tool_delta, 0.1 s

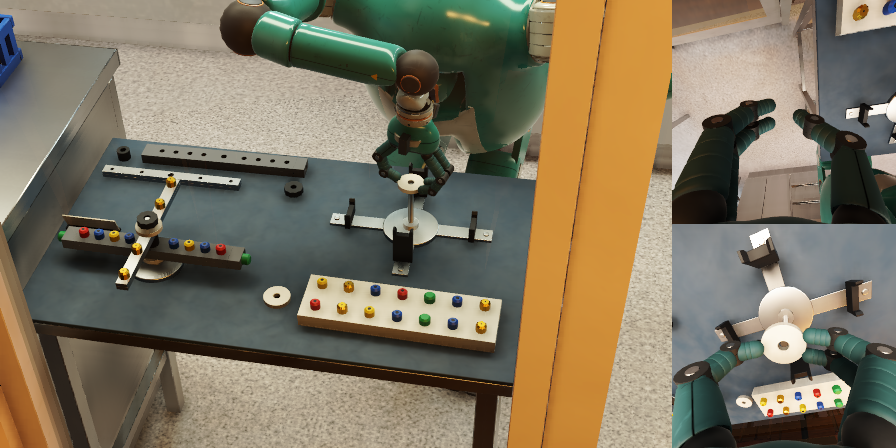R 85 1202 1449, -3 100 2, 89 3 -45, 38, tips 0 -29 130, 12 26 131, -12 26 130. L 347 1153 1293, 0 100 0, -91 0 42, 19, tips 0 19 145, 12 -17 146, -12 -17 146. Base. Camera 1303, -2 66 75, 100 4 0

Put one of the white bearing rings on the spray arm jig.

R500501518500500500485t500505498i500496499m500496499 L500500500500500500501t500500500i500499500m500499500
